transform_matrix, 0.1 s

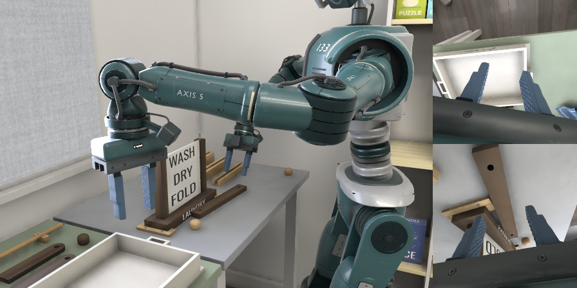R 359 -226 90, 19 38 -90, -89 45 0, 58. L 469 514 279, -1 1 -100, 65 76 0, 45. Base. Camera 257 1142 560, 12 -96 -26, -99 -12 -2
right matrix: -0.406 -0.894 0.190 0.359 -0.807 0.448 0.384 -0.226 -0.429 0.003 -0.903 0.090; gripper: 0.058
left matrix: -0.761 0.648 -0.011 0.469 0.648 0.761 0.009 0.514 0.014 0.000 -1.000 0.279; gripper: 0.045
base: 0.000 0.000 0.000

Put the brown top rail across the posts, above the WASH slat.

right matrix: -0.413 -0.890 0.192 0.356 -0.806 0.455 0.379 -0.233 -0.425 0.002 -0.905 0.078
left matrix: -0.761 0.648 -0.012 0.469 0.648 0.761 0.009 0.514 0.015 -0.001 -1.000 0.279
